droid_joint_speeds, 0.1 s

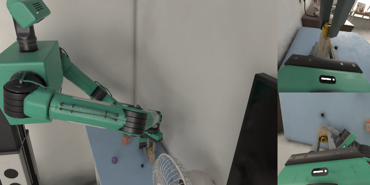R joints 78 10 -115 73 -94 60 -153, 605 -9 100, -1 1 -100, -63 77 2, 27. L joints 37 16 -65 48 138 -53 66, 604 -9 34, 4 -96 -27, -100 -4 0, 36. Torso joints 784. Base. Camera 374 -1012 975, 13 88 -46, 99 -14 1

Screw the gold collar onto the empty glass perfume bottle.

[-0.03, -0.01, -0.01, -0.04, -0.01, -0.02, -0.01, 0.86, 0.00, 0.00, 0.00, 0.00, 0.00, 0.00, 0.00, 0.76, 0.001, 0.000, 0.000, 0.00]
